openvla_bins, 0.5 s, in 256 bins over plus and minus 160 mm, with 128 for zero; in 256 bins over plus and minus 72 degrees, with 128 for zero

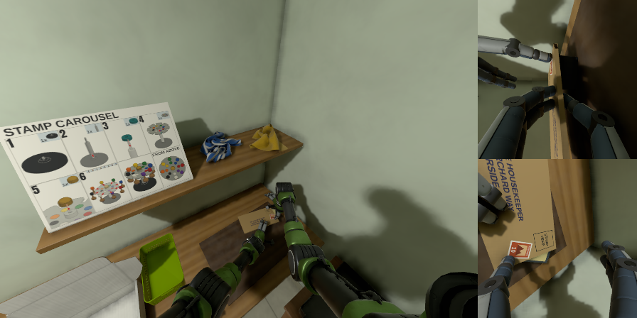R 206 294 997, -19 33 92, -29 -92 27, 126, tips 0 -75 146, 12 74 146, -12 74 146. L 152 394 964, 38 -36 85, -8 90 42, 2, tips 0 10 145, 12 -10 146, -12 -9 146. Base. Camera 945, 0 -81 -58

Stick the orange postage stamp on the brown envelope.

123 119 141 128 128 128 255 128 128 128 128 128 128 128 128 128 128 128 128 128 128 128 0 128 128 128 128 128 128 128 128 128 128 128 128
